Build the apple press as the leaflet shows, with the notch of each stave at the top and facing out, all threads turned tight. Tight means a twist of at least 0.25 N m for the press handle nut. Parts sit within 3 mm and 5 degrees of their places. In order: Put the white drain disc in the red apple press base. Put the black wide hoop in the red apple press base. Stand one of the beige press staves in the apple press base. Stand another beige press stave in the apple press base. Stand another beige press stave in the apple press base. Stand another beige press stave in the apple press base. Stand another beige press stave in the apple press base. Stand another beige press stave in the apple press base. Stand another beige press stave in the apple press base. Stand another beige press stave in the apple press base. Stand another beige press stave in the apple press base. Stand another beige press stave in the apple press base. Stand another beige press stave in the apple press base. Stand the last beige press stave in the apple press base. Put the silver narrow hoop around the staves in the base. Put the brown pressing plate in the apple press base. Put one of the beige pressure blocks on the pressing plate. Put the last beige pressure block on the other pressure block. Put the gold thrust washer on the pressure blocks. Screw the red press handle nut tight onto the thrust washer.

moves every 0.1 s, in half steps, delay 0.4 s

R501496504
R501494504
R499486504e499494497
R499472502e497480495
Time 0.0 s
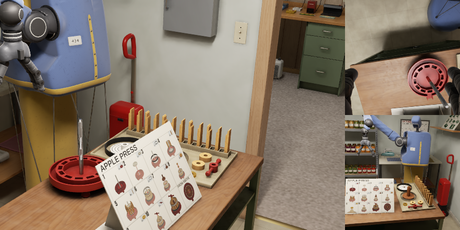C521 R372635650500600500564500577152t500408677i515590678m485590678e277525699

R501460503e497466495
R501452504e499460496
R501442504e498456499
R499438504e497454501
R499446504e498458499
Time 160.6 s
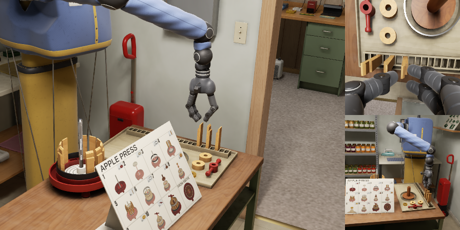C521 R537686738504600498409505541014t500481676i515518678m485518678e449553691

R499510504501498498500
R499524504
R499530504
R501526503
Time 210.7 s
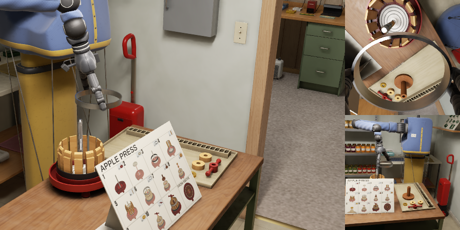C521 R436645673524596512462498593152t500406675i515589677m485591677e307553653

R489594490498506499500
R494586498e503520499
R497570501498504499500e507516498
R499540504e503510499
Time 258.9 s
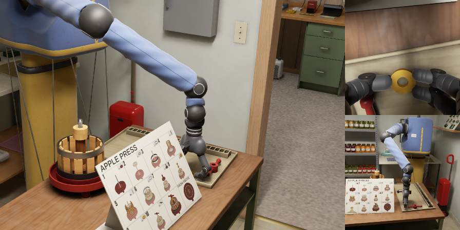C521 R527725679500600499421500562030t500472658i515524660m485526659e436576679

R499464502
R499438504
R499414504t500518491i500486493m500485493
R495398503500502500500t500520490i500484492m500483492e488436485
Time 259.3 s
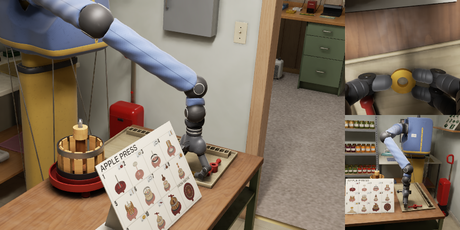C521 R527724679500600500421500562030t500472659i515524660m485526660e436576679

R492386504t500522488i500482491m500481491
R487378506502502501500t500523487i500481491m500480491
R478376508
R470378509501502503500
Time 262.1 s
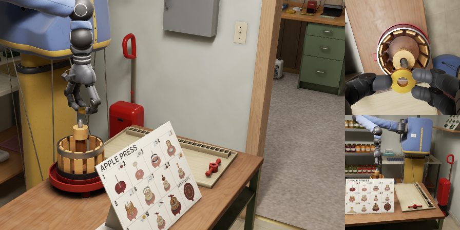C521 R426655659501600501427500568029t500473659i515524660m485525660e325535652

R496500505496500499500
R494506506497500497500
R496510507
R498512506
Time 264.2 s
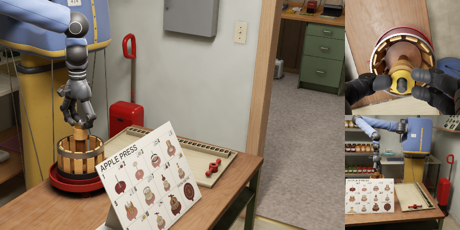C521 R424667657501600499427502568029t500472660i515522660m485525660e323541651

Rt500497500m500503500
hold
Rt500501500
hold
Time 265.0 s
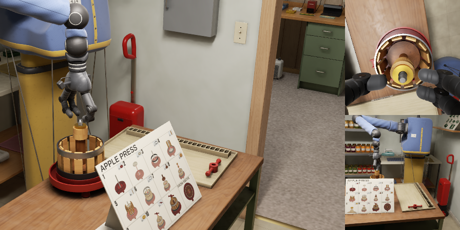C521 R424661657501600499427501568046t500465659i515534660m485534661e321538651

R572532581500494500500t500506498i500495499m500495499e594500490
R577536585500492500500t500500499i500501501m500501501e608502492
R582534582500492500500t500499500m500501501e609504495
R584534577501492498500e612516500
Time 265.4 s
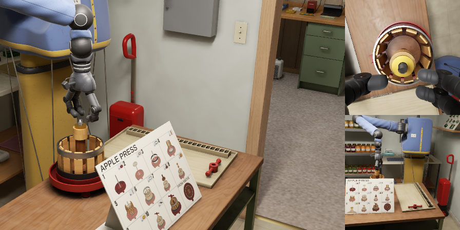C521 R429663663501600499426501568043t500466659i515532659m485532660e326538651

R588536572501492498500m500501500e613518504
R593536563501490498500e617520510
R598538554500490500500e618524514
R602538547501490498500e612528519
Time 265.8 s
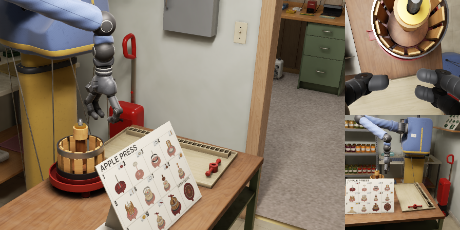C521 R445670679500600499423501564042t500467658i515532660m485531660e349537649

R605538540501490498500e610530524
R607538528501490498500e606528529
R609538520501492498500e603532533
R611536510500492500500
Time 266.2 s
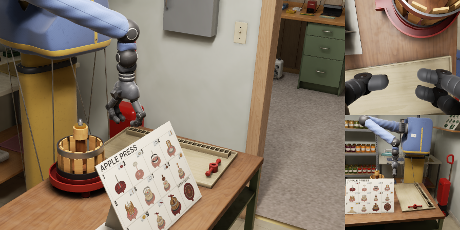C521 R465679691500600499419501558043t500466659i515532660m485532660e375541651

R611536504500490500500
R612536500499490497500
R610536499499492497500
R611534497499492497500
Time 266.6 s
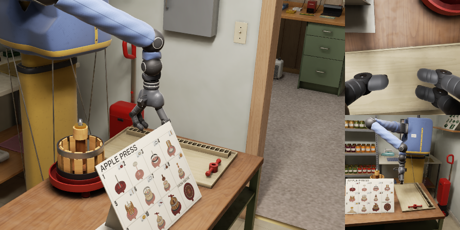C521 R488688696500600500415500553043t500466659i515532660m485532660e399546658

R611536495499492497500e592536558
R613536496499492497500
R613536496499492497500
R596540497499494497500
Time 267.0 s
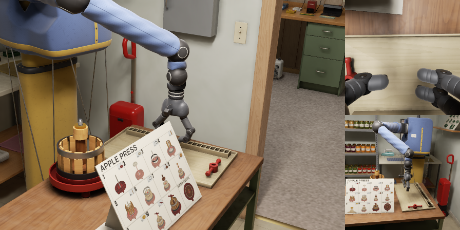C521 R511696696499600501412499547043t500466659i515532660m485532660e419553667

R571546496497496497500
R539538496
R513518498
R501500498
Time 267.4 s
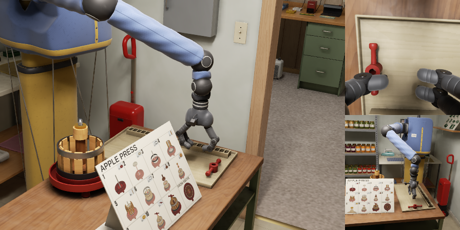C521 R535704696499600501409499542043t500466659i515532660m485532660e439561681

R497496501498498499500
hold
R499498502500500500500
R497506501
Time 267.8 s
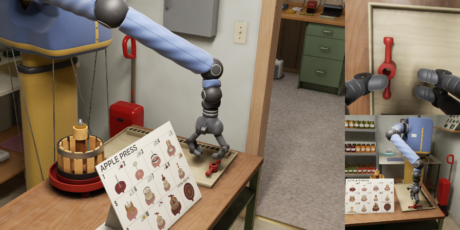C521 R542711695500600500409500541043t500466659i515532660m485532660e447569689

R497520501
R497530503
R499532502
R499526502
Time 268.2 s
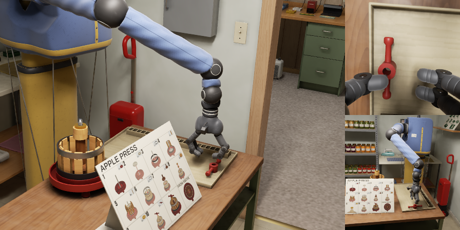C521 R542711695500600500408500540043t500466659i515532660m485532660e447569689

R497516503
R487508506
R470506513
R458506519t500500502
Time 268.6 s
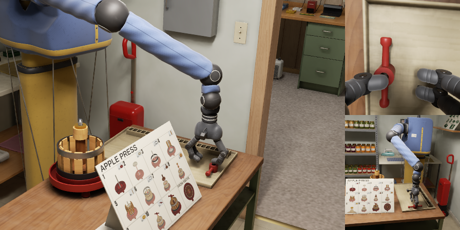C521 R542718695500600500408500540043t500466659i515532660m485532660e448573690

R452506522
R460506518t500500503
R475506513
R486506510t500501503
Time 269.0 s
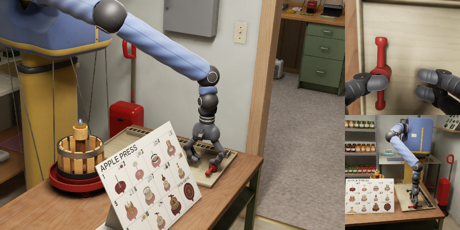C521 R539718696501600500408501540043t500466657i515532660m485532660e446573688

hold
R499500502
R511486498t500500503
R529482489
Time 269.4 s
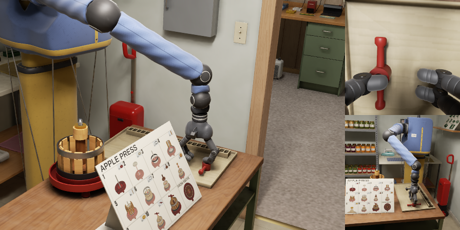C521 R533718699501600500408501540043t500466658i515532660m485532660e442572683

R549486481t500499501
R546496484t500500499e539512541
Rt500500498
R504496501
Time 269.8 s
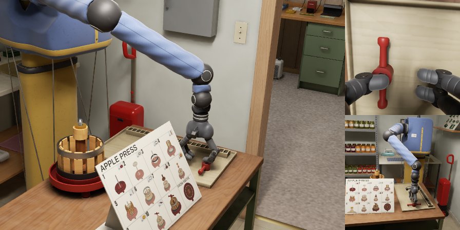C521 R535717698501600500408500540042t500467660i515532660m485532660e442572684

hold
hold
hold
hold
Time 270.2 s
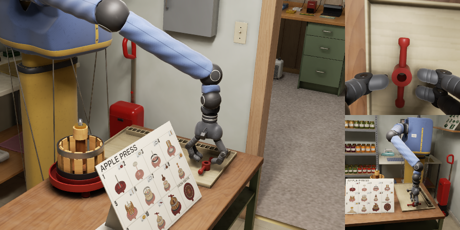C521 R542716695500600501408499540042t500467659i515532660m485532660e448572690

R501500503
hold
hold
hold
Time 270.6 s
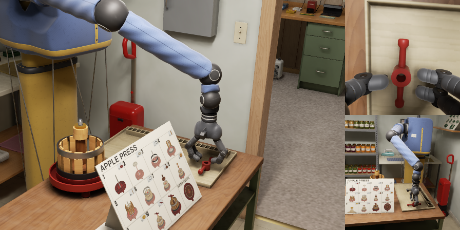C521 R542716695500600500408500540042t500467659i515532660m485532660e448572689

R502500501
R504506499
R504522501
R501532503498502499500
R499528502
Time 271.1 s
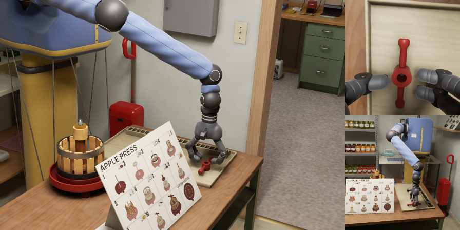C521 R542716695500600500408500540042t500467659i515532660m485532660e448572690

R499514502
hold
hold
R501498504
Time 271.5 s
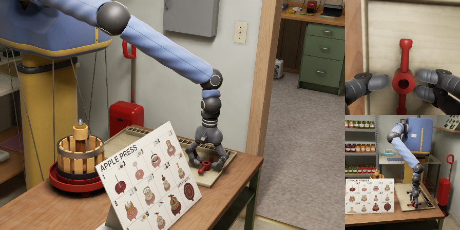C521 R543721694500600500409500541042t500467659i515532660m485532660e449576691

R501498504
hold
hold
hold
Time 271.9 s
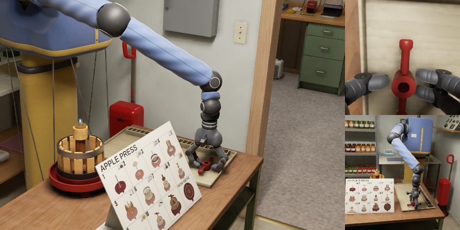C521 R542723694500600500409500541042t500467659i515532660m485532660e449577691

hold
R499496502
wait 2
R499496504
Rt500506500i500495500m500495500
hold
Ri500495500m500495500
Rt500503500i500495500m500495500
Ri500495500m500495500
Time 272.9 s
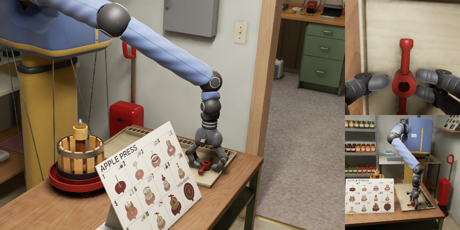C521 R543723694500600500409500541042t500467659i515532660m485532660e449577692

Rt500499500i500495500m500495500
Rt500497500i500498500m500499500
Rt500507496i500494497m500494497
R499498502t500517492i500488494m500488494
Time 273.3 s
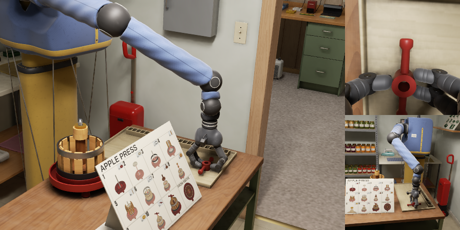C521 R543723694500600500409500541031t500473659i515526660m485526660e449577692

Rt500522488i500483491m500482491
Rt500520489
Rt500521489i500481490m500481490
hold
hold
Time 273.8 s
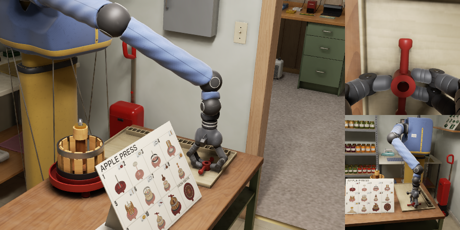C521 R543723694500600500409500541025t500474657i515522660m485522659e449577692

R499494504
R499486504
R499460502
R497432501
R485406499
R467392497500502500500
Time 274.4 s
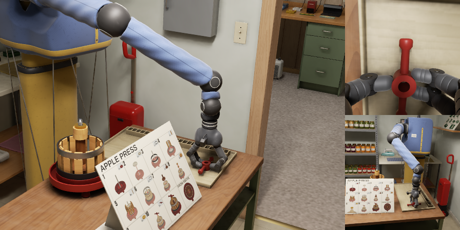C521 R542723695500600500409500541025t500475657i515522660m485523660e449577692

R439398492502504501500e444428447
R411414487501506503500e427438440
R391432484501506503500e414446435
R385438484501506503500e407450437
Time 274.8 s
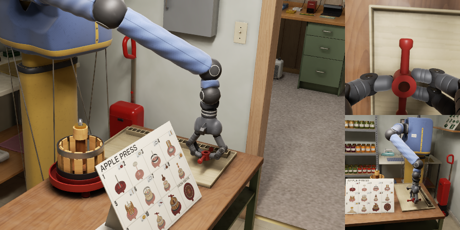C521 R541709694501600499409501541025t500475657i515522660m485523660e446569687

R382442486501508503500
R384444486501508503500
R385442484501506503500
R383442484501506503500
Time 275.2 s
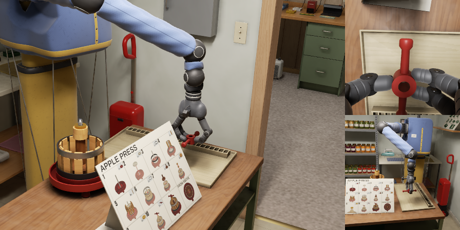C521 R522692691501600499410501545025t500475657i515523660m485523660e430554674

R384442480501508503500e391466459
R385442478501508503500e389464465
R384442474501508503500e386466470
R386442468501508503500e380472474
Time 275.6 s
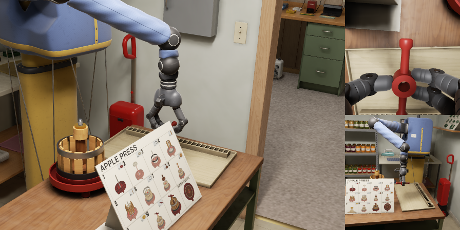C521 R501683688501600499413501548025t500475657i515523660m485523660e408545662

R388442462501506503500e378474480
R391444459501506503500e379480484
R393442455499508502500e375484489
R393444453499508502500e375486496
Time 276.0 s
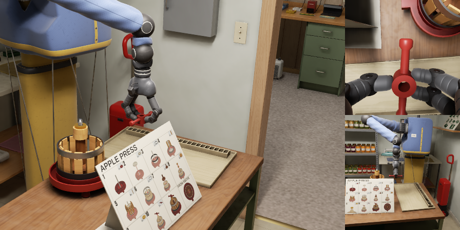C521 R474670682501600500416501554025t500475657i515523660m485523660e384537654

R395442448501506503500e375492500
R396444444501506503500e378498505
R398454440499506502500e381506508
R405472445499506502500t500520490i500480489m500480489e393516510
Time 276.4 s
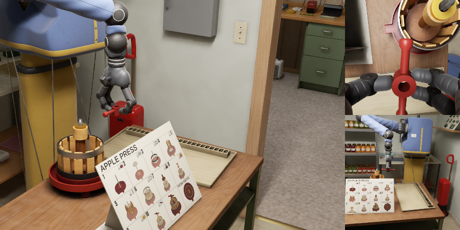C521 R452658673501600499419501558025t500475657i515523660m485523660e357532651

R433510461e435524505
R465546480501504504500
R488542492
hold
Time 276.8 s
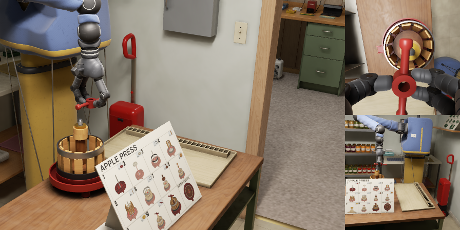C521 R431649661501600500421501561025t500475657i515523660m485523660e330531652

R499496502498500499500
hold
R496496505
R496502505503500503500
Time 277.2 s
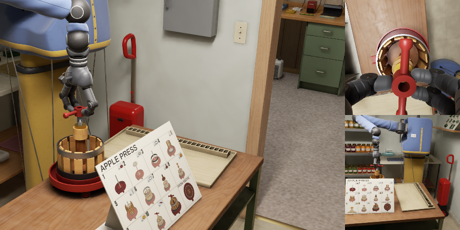C521 R424656657500600501422499563025t500475657i515522660m485523660e323535652

R498510506505500504500
R501512504503500503500
R499512504
R499510504
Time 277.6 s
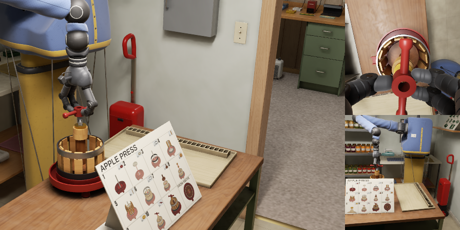C521 R424656657500600500422500563025t500475657i515522660m485523660e322535652

R499508504
R499504504
hold
hold
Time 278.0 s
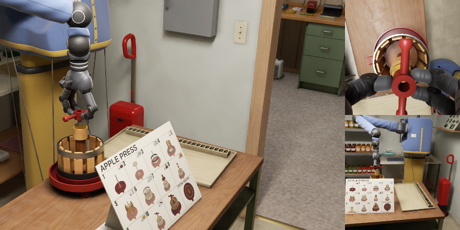C521 R424659657498600502422497563025t500475657i515522660m485523660e324536651

hold
R497498501500532500500
R496498501500566500500e494512500
R495498503502588501500
R495500503502596501500e487514500
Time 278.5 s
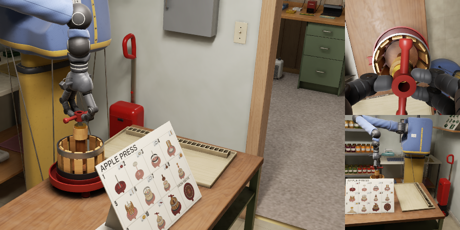C521 R424660657498600502422497563025t500475657i515522660m485523660e324537651

R495500503500602500500
R495498503499604502500e487514500
R495500503500602500500
R497500503500600500500e489516501
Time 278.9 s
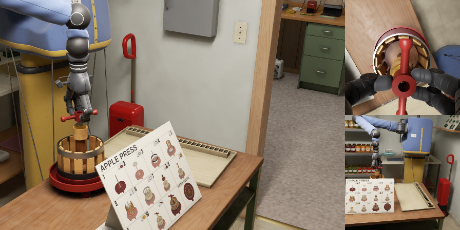C521 R424660657499600503451497587025t500475657i515522660m485523660e322539651

R494500504502600501500
R495500503502598501500e491510501
R496498505500594500500
R496496505500564500500
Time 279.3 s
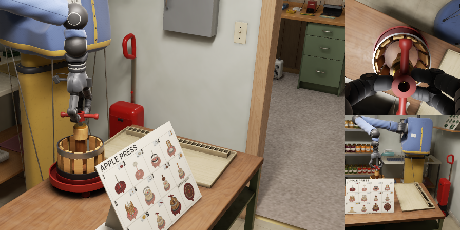C521 R424660657502600503521497598025t500475657i515522660m485523660e319541651

hold
hold
hold
R499502502499500504500t500511495i500488494m500488494
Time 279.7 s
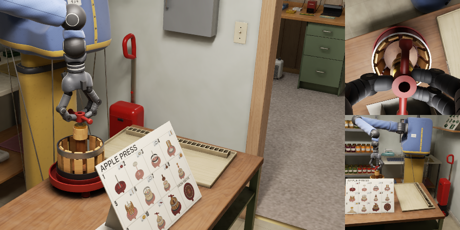C521 R424661657503600502579497561024t500476658i515522660m485523660e318543651

R502504501497500508500t500501500i500499500m500499500
R502504501t500499500i500501500m500501500
R499504502t500497500i500503500m500503500
R493500508t500497500i500504500m500504500
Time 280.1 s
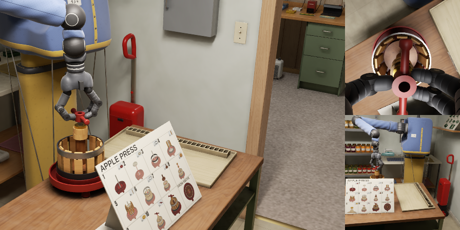C521 R424661658503600501585496552024t500476658i515522660m485523660e317544651

R491494520t500493501i500507500m500507500
R491486539t500489505i500515508m500516508
R498482556t500486514i500520518m500523518e504490501
R517482567t500477517i500519514m500520514
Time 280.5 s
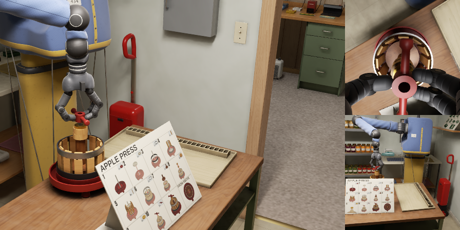C521 R424662657500600501585499552028t500474658i515524660m485524660e321543651

R540484568t500474512i500520507m500519507
R571488553t500477504i500521502m500518502
R591490531t500486500e597482493
R595494494t500495499e594486496
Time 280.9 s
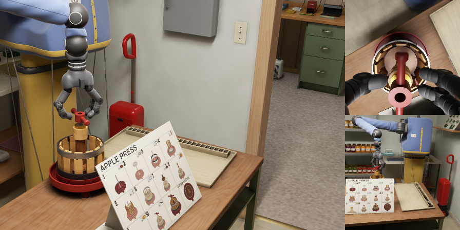C521 R422660664500600500585500552057t500462665i515540670m485542670e320542651

R585494461t500499500e570494498
R551496429e530500499
R515500412
R472498421t500499500
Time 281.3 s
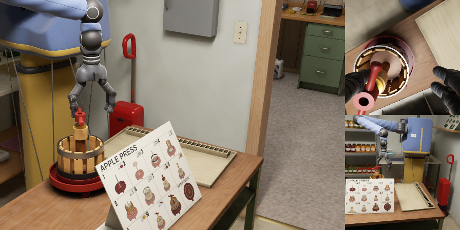C521 R435658674500600500586500552112t500430676i515565678m485565678e336538649

R440498446t500501500
R421496484t500499500e423514504
R419496521e424512506
R437498557e441508505
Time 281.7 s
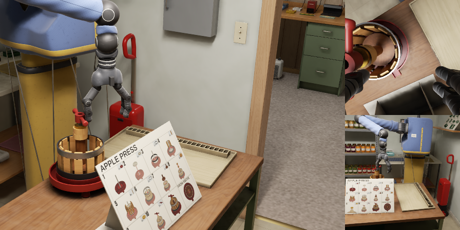C521 R447658662499600501586500551115t500430676i515568678m485567678e345537649

R460500581
R498500592t500499500
R531498589
R565498564e584490495
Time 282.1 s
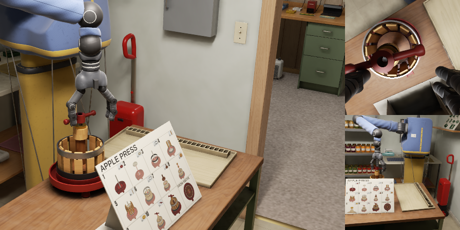C521 R433658656500600501585499552114t500431677i515568678m485567678e330539650

R584500533e592484497
R587498491
R574496457t500502500
R543496428t500502500
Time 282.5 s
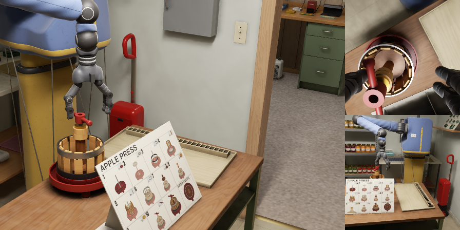C521 R431658673501600500585500552116t500429677i515568678m485567678e332539650

R508498414t500502500e490506499
R466498419e452506499
R436498438e430510500
R415500476e411514502
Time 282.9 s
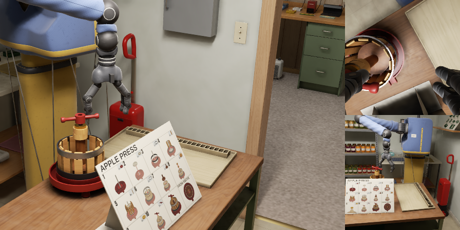C521 R446659674499600500586500552116t500429677i515568678m485568678e349537649

R411498512t500498500
R426498551
R451498576t500498500
R493498590t500498500e511498499
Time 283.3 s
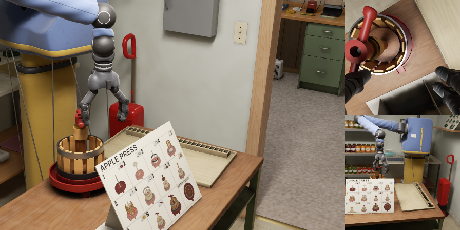C521 R443659656500600501586500552113t500432677i515568678m485568678e341538649

R529498588e552490496
R564500566e582488494
R583500536t500501500
R587498493t500502500
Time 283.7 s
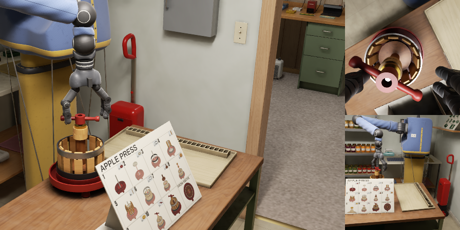C521 R428659664501600500585499552115t500431677i515568678m485568678e326541650

R575498458t500503500
R545498429e527502501
R512496415e496502501
R470496420e456506500
